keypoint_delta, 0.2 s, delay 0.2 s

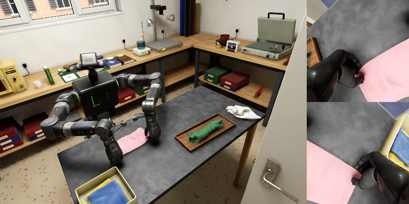R -267 794 706, -22 87 44, 51 49 -71, 26, tips 15 26 125, 21 67 126, 4 67 126, -12 68 122, -27 70 109. L -94 795 833, -35 87 34, -52 -48 71, 27, tips 15 -26 124, 21 -68 125, 4 -68 125, -13 -68 121, -28 -70 109. Base. Camera 823, -4 54 84, 100 8 0

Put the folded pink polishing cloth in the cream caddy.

R497484503509509489505501494t500499500i500500500m500501500r500499499l500501500 L500484501507508491503501495t500500500i500499500m500500500r500500500l500500500 B500500500
